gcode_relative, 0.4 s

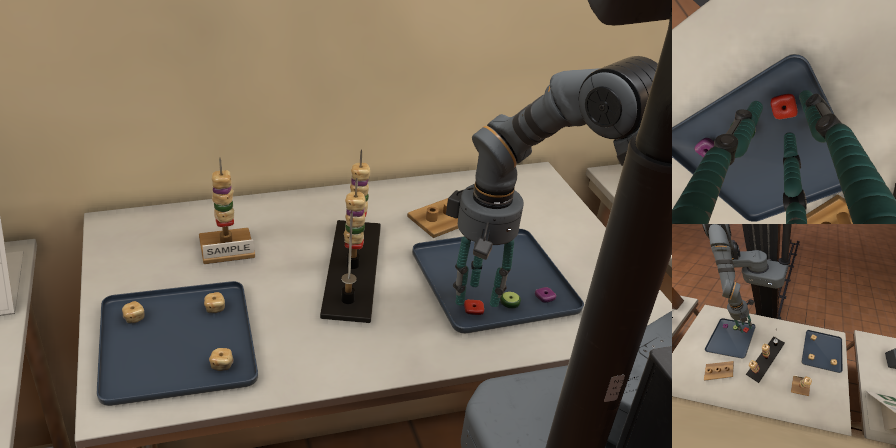R 473 19 45, 0 0 -100, -23 97 0, 53. Base. Camera -481 524 939, 79 -20 -58, -23 -97 2

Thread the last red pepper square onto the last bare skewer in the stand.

G91 G1 X0.6 Y-0.1 Z-21.5 A-0.5 B0.0 C0.0 S52.7
